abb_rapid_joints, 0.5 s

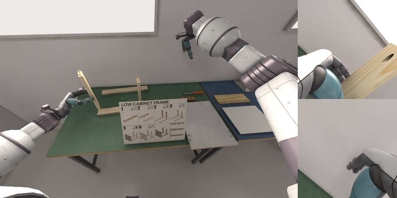R joints 92 28 -68 60 42 -76 18, 964 -271 1196, 3 -37 -93, 100 9 0, 119, tips 21 -14 152, 33 129 154, 9 131 155. L joints -12 63 3 112 11 3 131, 607 405 1060, 53 -83 -15, -84 -54 -1, 54, tips 22 -20 153, 33 -94 154, 9 -94 155. Torso joints 557. Base. Head 2 46. Camera 125 2 1539, 69 3 -72, 4 -100 0
T_ROB_R: MoveAbsJ [91.9,27.6,-68.0,60.4,42.3,-75.6,18.1], vmax, fine, tool0;
T_ROB_R: g_MoveTo 119.0;
T_ROB_R: Set_thumb [21.2,-14.2,151.6];
T_ROB_R: Set_index [33.4,128.6,154.1];
T_ROB_R: Set_middle [9.1,130.6,154.6];
T_ROB_L: MoveAbsJ [-11.8,62.7,2.6,111.7,10.8,2.6,131.5], vmax, fine, tool0;
T_ROB_L: g_MoveTo 53.8;
T_ROB_L: Set_thumb [21.9,-20.3,153.2];
T_ROB_L: Set_index [33.4,-94.5,154.4];
T_ROB_L: Set_middle [9.3,-94.5,154.6];
Set_torso [557.3];
Set_base [0.0,0.0,0.0];
Set_head [2.1,45.9];

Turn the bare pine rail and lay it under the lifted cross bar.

T_ROB_R: MoveAbsJ [91.9,27.7,-68.0,60.7,42.2,-75.7,18.2], vmax, fine, tool0;
T_ROB_R: Set_thumb [21.0,-14.1,151.6];
T_ROB_R: Set_index [33.4,130.3,153.8];
T_ROB_R: Set_middle [9.2,130.4,154.7];
T_ROB_L: MoveAbsJ [-12.0,62.7,2.8,111.7,10.8,2.8,131.5], vmax, fine, tool0;
T_ROB_L: g_MoveTo 38.9;
T_ROB_L: Set_thumb [24.6,-51.3,146.2];
T_ROB_L: Set_index [32.4,-78.6,151.5];
T_ROB_L: Set_middle [8.5,-78.7,150.4];
Set_base [-3.9,58.3,0.8];
